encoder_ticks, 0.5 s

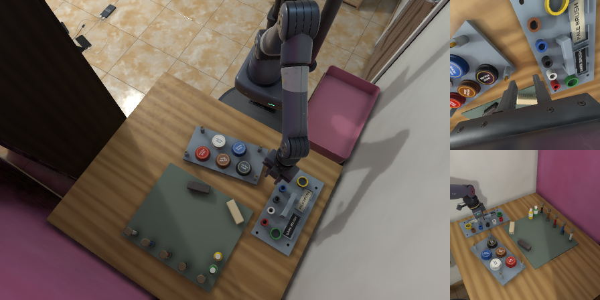R joints -29 36 84 -12 51 50, 514 216 124, 21 -6 -98, 24 97 -1, 32. Torso joints 472. Base. Camera 824 168 1116, -31 -14 -94, -44 90 1
1714,2460,3007,1917,2628,2617,32,472,0,0,2048

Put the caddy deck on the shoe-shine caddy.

1684,2660,2703,2043,2815,2475,32,472,0,0,2048
